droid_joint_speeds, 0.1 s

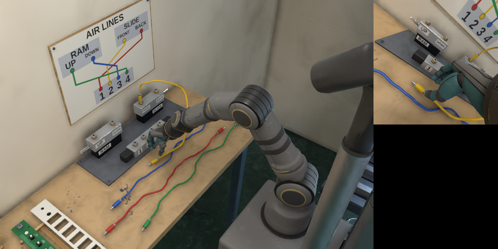R joints -18 28 -20 111 57 9 -40, 553 28 908, 2 12 -99, 99 -14 0, 28, tips 13 19 104, 18 60 106, 3 60 105. Torso joints 558. Base. Camera -116 695 1900, 46 -57 -68, -78 -62 0

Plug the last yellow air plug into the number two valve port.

[0.14, 0.13, 0.25, 0.00, 0.17, -0.22, -0.07, 0.65, 0.000, 0.000, 0.000, 0.000, 0.000, 0.000, 0.000, 0.000, 0.000, 0.000, 0.000, 0.000, 0.00]
